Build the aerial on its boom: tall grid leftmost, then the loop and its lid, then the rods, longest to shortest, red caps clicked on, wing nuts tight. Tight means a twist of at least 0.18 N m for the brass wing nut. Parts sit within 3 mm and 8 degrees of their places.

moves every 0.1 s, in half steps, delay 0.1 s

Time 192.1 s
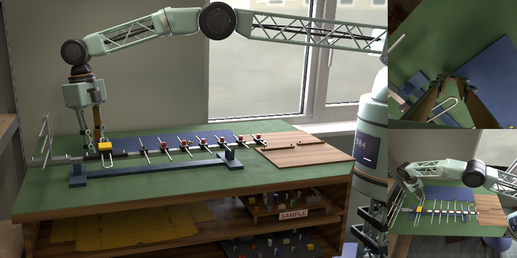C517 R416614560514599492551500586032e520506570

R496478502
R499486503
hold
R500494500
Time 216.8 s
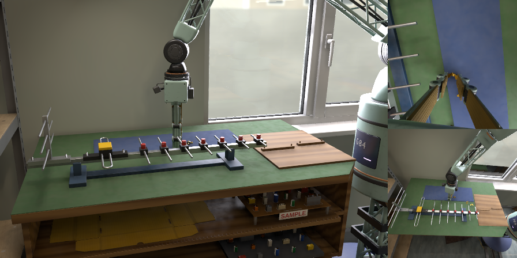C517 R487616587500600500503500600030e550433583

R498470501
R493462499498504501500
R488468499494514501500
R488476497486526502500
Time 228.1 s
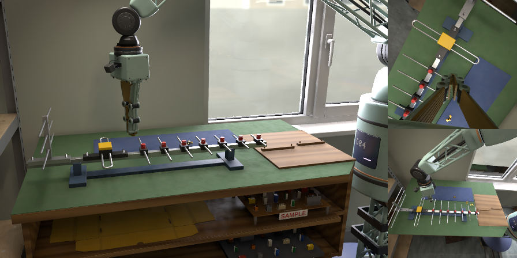C517 R450591552500600501438499579003e547438560

R494498448500444500500
R491496438500436500500
R490496434500436500500
R490496436500440500500
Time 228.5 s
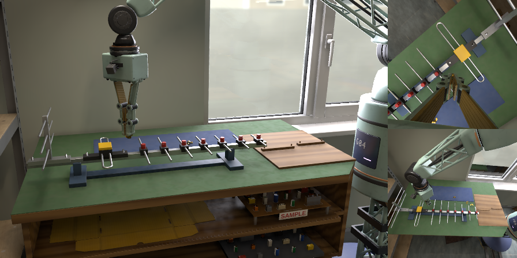C517 R449590542500600500414500552003e546440554

R492496444498448501500
R495496456498458501500
R494498468498470501500
R497498479498482501500
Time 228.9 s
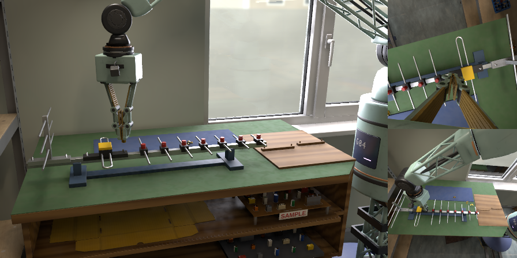C517 R447589529500600501400500509003e546443547

R499500489498490501500
R500502496
R500504500
R500506500499500498500
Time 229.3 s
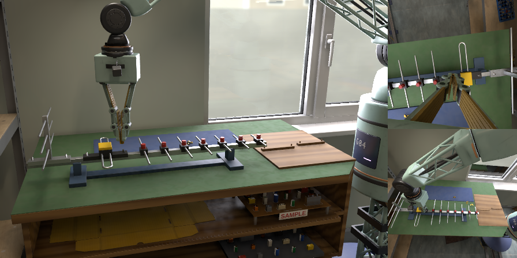C517 R446589526499600500400499500003e546443546

R500504500
hold
hold
hold
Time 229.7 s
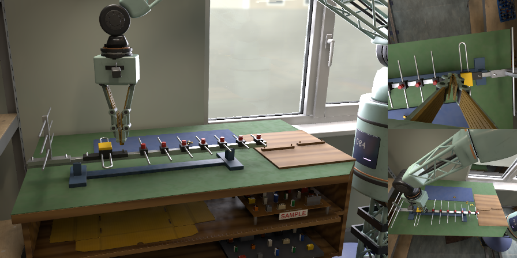C517 R446590526500600500400500500003e545444546

R500506509
R501512517
R500518520
R499518518
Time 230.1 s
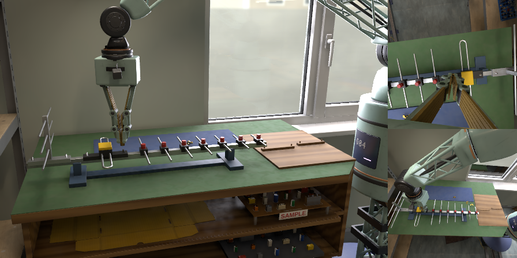C517 R447591528500600500400500499003e545444547

R499518512
R500518504
R500514500
R500512500
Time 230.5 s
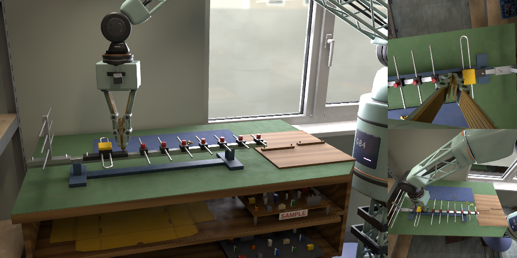C517 R446595530500600500400500500003e543446548

R500506500
hold
hold
R500502500501534502500
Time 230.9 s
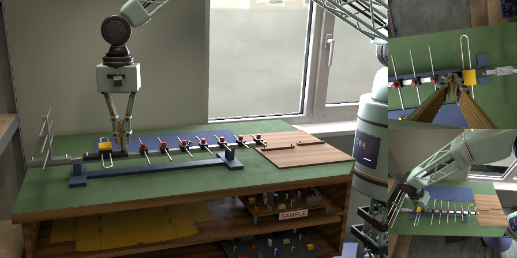C517 R446597530500600500400500500003e543447548

R500504500500568500500
R498504501500584500500
R498504501499586498500
R499504503500586500500
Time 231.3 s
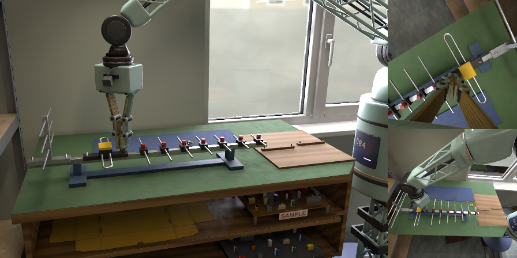C517 R446597530500600500411500545003e543447548

R499504503500584500500
R501504502500584500500
R501504502500584500500
R501504502500584500500
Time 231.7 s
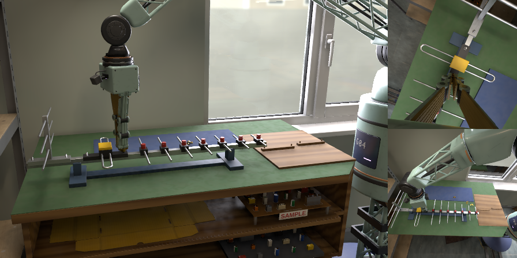C517 R446597530499600500454500589003e543447548

R502504504500586500500
R502504504500586500500
R502504504500584500500
R503504503500584500500
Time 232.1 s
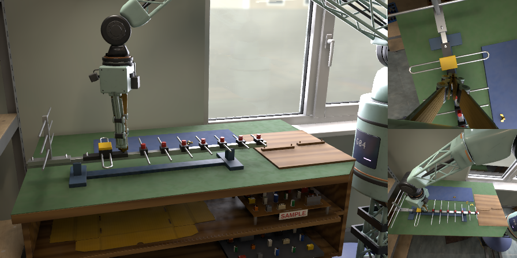C517 R445597531500600500515500599003e543447548

R503504503500584500500
R503504503500584500500
R503504503500586500500
R503504503500586500500
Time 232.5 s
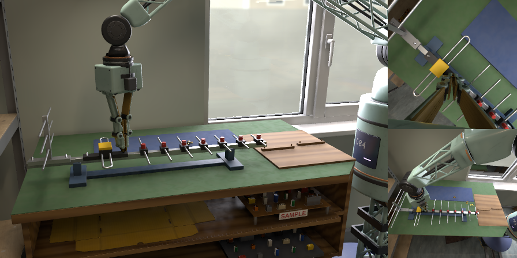C517 R446597531499600500569500572003e543447549

R504504500500584500500
R504504500499584498500
R504504500499586498500
R504504500499586498500
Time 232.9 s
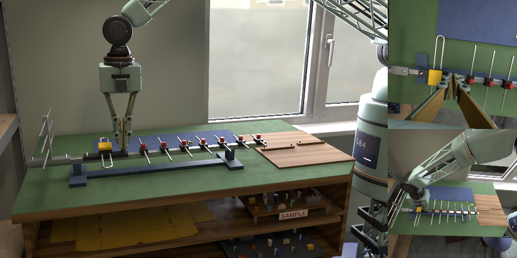C517 R446597531499600500598501518003e543446549

R504504500500584500500
R504504500499584498500
R504504498499584498500
R504504498499586498500
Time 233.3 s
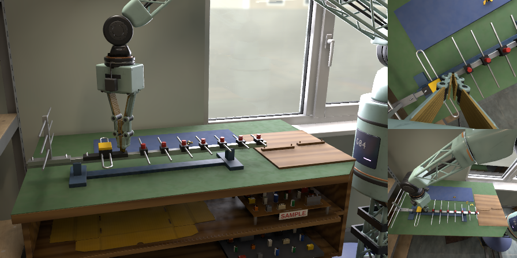C517 R447597531499600500593501464003e543446549

R504504498500586500500
R504504498500584500500
R504504498500578500500
R502504499500550500500
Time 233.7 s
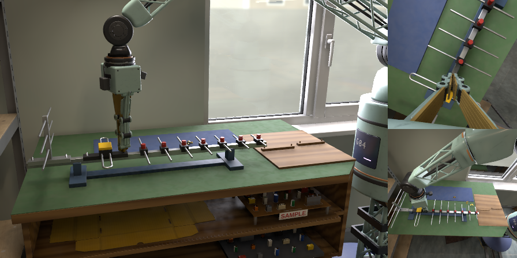C517 R447597531500600500555501416003e543446548

hold
hold
hold
R502504499500500500516
hold
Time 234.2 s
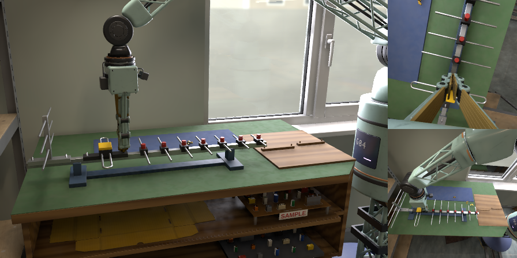C517 R447597531500600501535501406003e543446548

hold
hold
hold
hold
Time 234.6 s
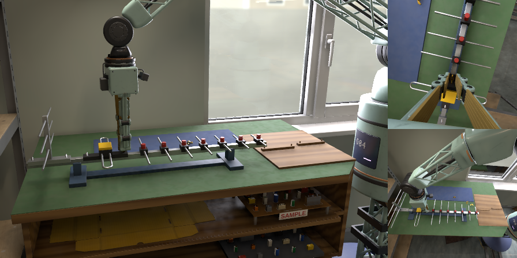C517 R447597531500600501535501406022e543446548

R498494501
R496482500
R495478498500482500500
R497484499500448500500
R497494499499424498500
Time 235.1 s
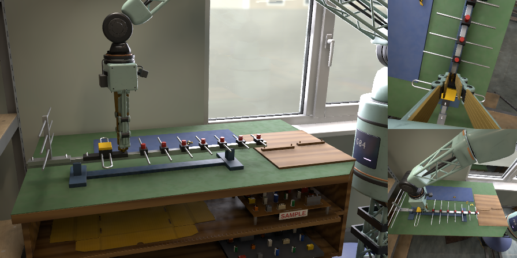C517 R447594531500600500539501408022e544445548

R500498500499416498500
R500500500500416500500
R500500500500416500500
R500500500500414500500
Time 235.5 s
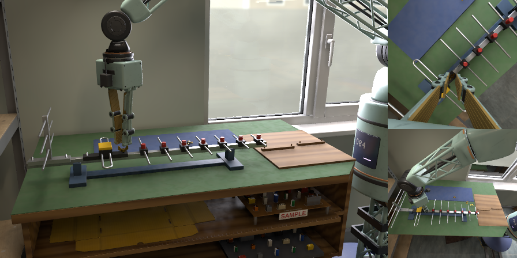C517 R446594531500600500579500439022e544445549

R500502500500414500500
R500500500500416500500
R500498500500416500500
R500500500500416500500
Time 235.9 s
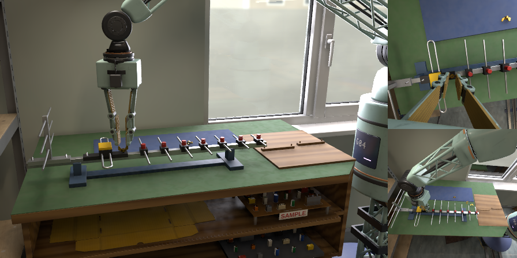C517 R446593531500600500600500505022e544445549

R500500500500416500500
R500502500500416500500
R500502500500416500500
R500500500500416500500
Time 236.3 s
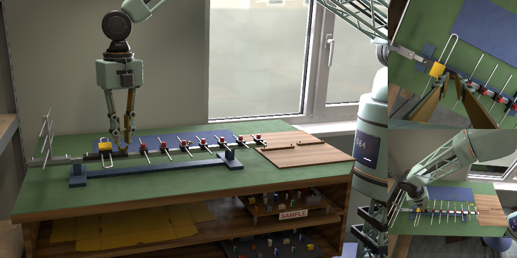C517 R446593531500600500583500556022e544445549

R500500500500416500500
R500500500500416500500
R500500500500414500500
R500500500500414500500
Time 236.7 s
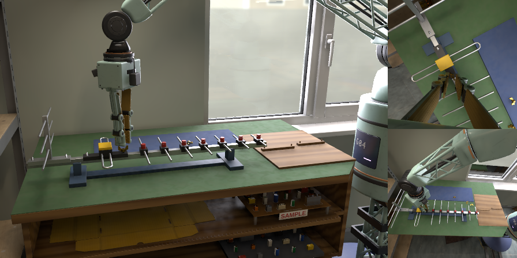C517 R447594531500600500527500596022e544445549

R500500500500416500500
R500500500500416500500
R500500500500416500500
R500500500500416500500
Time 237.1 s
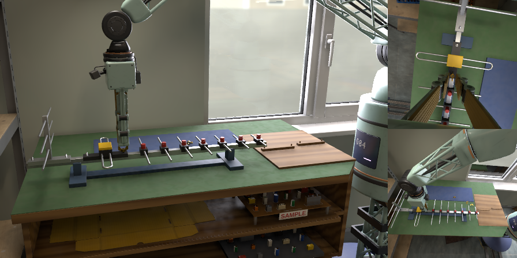C517 R447594531500600500465500594022e544445549

R500500500500416500500
R500500500500416500500
R500500500500416500500
R500500500501414502500
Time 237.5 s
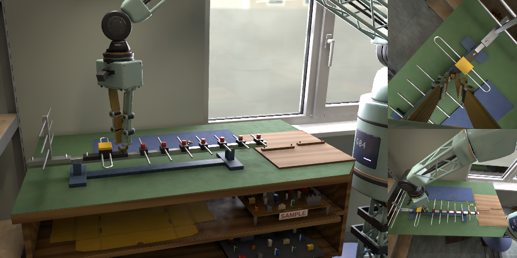C517 R446594531500600500417500556022e544445549

R500500500501416502500
R500500500500416500500
R500502500500416500500
R500502500500416500500
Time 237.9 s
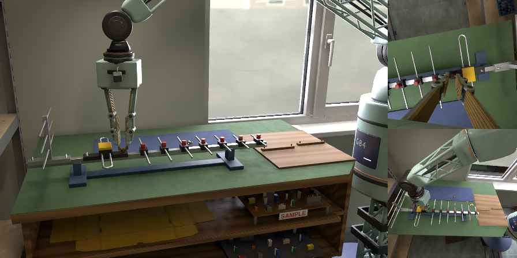C517 R446594531500600500400500496022e544445549

R500498500500416500500
R500500500500416500500
R500500500500414500500
R500500500500416500500
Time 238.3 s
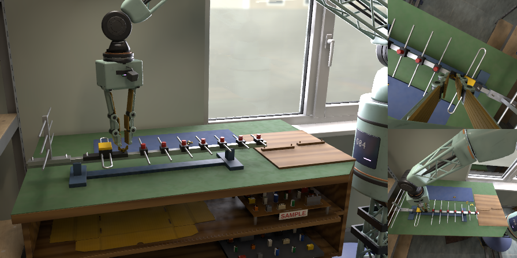C517 R446594531500600500417500445022e544445549

R500500500500416500500
R500500500500416500500
R500500500500414500500
R500504500500434500500
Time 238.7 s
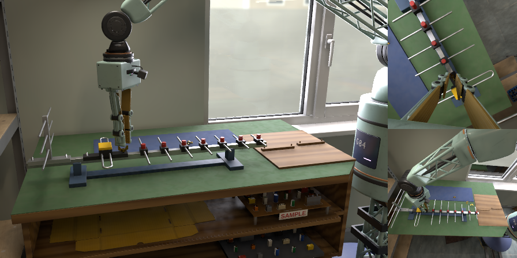C517 R447594531500600500472500404022e544445549

R500510500500468500500
R500516500
R500516500
R500510500
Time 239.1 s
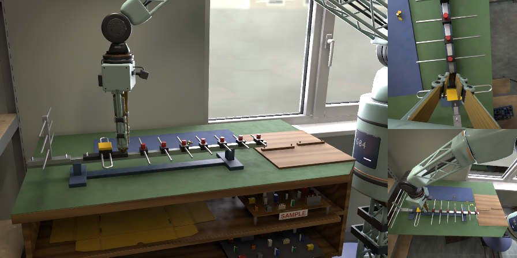C517 R446595531500600500503500400022e543446549

R500504500
hold
hold
hold
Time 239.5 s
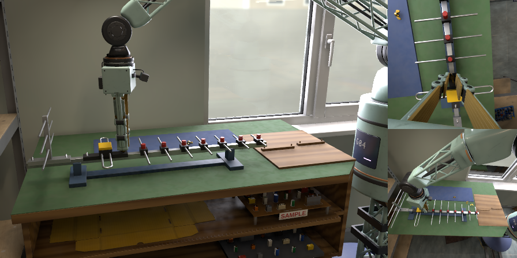C517 R447597531500600500502500400022e543447549

R500500500500500500478
hold
hold
hold
hold
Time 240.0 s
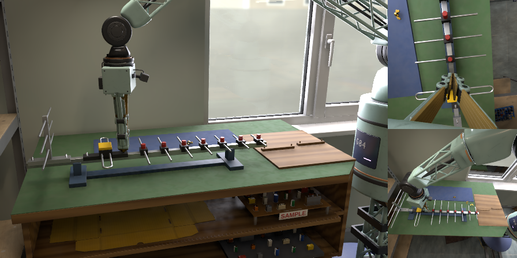C517 R447597531500600500502500400003e543447548

hold
R500500500500518500500
R500500500500552500500
R500500500500576500500
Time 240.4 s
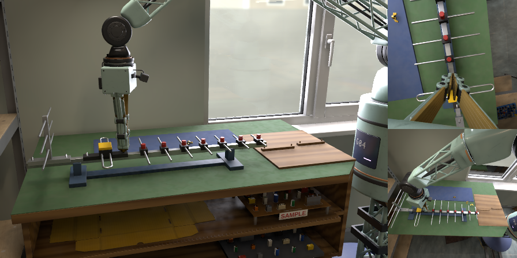C517 R447597531500600500492500400003e543447548

R498500501500584500500
R498500501500584500500
R498500501500584500500
R500500500501584502500
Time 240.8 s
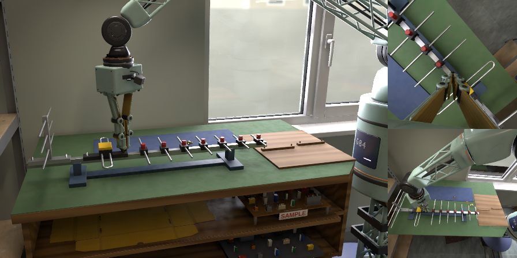C517 R446597530500600500436500423003e543447548

R501500502500586500500
R501500502500586500500
R501500502502584499500
R501500502502584499500
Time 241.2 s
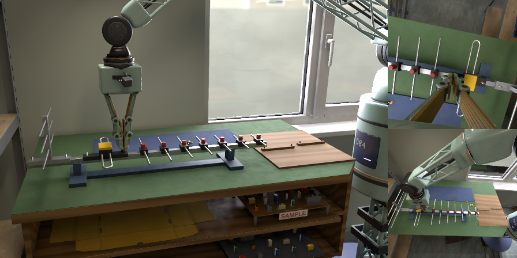C517 R446597530500600499405500468003e543447549

R501500502500584500500
R502500504500584500500
R502500504502586499500
R502500504499586498500
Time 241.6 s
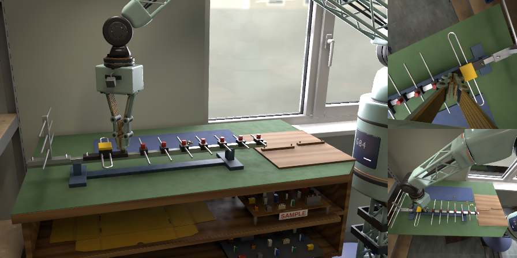C517 R446597530499600500407499537003e543447548

R503500503499584498500
R503500503500584500500
R503500503502584499500
R503500503501584497500
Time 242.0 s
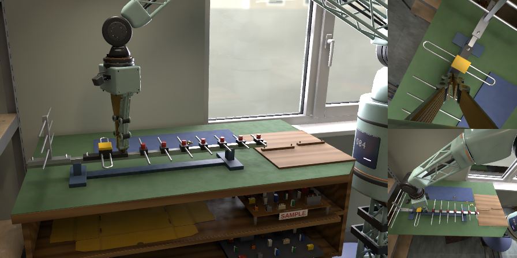C517 R446597530499600500446500584003e543447549

R503500503499584498500
R504500500499586498500
R504500500501586497500
R504500500501584497500
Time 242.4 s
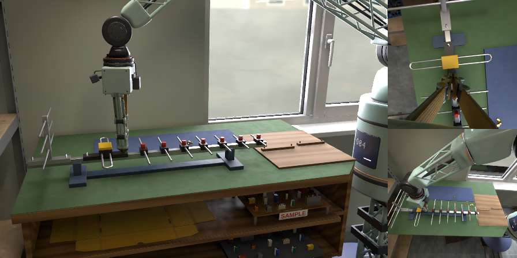C517 R446597531499600500506500600003e543447549

R504500500499584498500
R504500500499584498500
R504500500499586498500
R504500498499584498500
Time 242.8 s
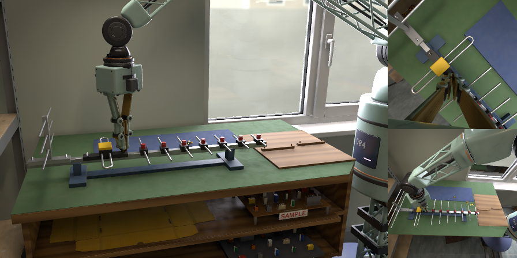C517 R446597531499600500563500577003e543447549

R504500498499584498500
R504500498499584498500
R504500498500586500500
R504500498500586500500
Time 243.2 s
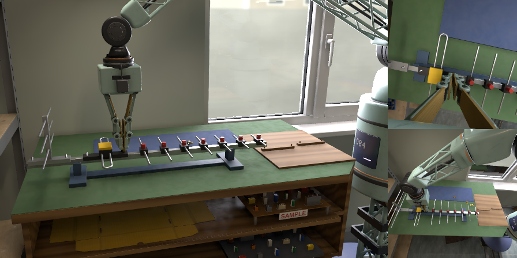C517 R446597531500600500597500526003e543447548

R501500497499584498500
R501500497499584498500
R501500497498584501500
R501500497499584503500
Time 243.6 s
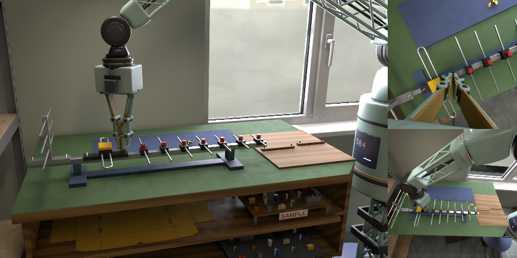C517 R446597531501600500596499471003e543448548

R501500497500584500500
R499500498497586499500
R499500498498586501500
R499500498500566500500
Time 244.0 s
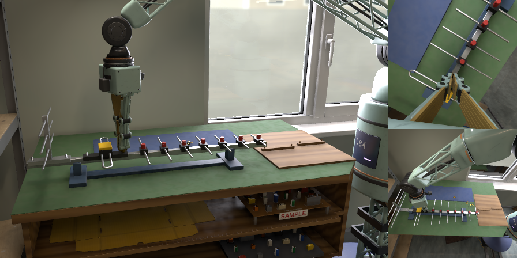C517 R447597531500600500554500416003e543447548

R499500498501532502500
hold
hold
R499500498500500500516
